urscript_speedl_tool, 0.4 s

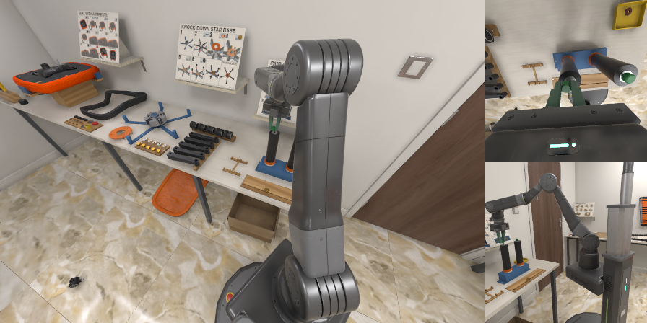R 144 454 665, 0 100 0, 91 0 -42, 19. Base. Camera 744, 0 72 70, 100 0 0

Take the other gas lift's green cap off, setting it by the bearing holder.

speedl(in_tool([0.000, 0.001, -0.036, 0.00, 0.00, 0.00]), a=5)
rq_move(237)
set_base([0.000, 0.000, 0.000])
